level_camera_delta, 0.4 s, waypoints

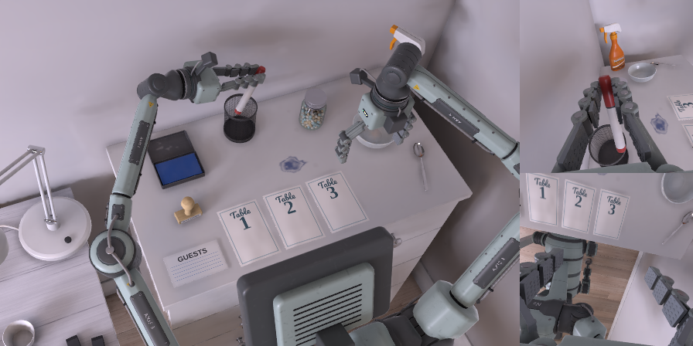R 283 979 698, 0 100 0, 92 0 39, 116. L 54 1025 924, 85 28 45, 47 -1 -88, 17. Camera 1258, 6 84 54, 100 -7 0

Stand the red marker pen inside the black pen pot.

R500500500500500500500 L487498520512502481494
